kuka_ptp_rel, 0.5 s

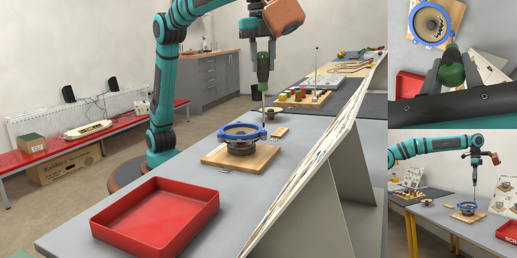R joints 6 20 65 0 95 30, 851 -76 267, 0 0 -100, 59 81 0, 31. Camera 1368 -647 346, -80 53 -30, 57 82 -8

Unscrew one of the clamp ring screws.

PTP_REL {A1 0.07, A2 -0.08, A3 0.18, A4 0.11, A5 0.05, A6 58.32}
GRIP(21.6)
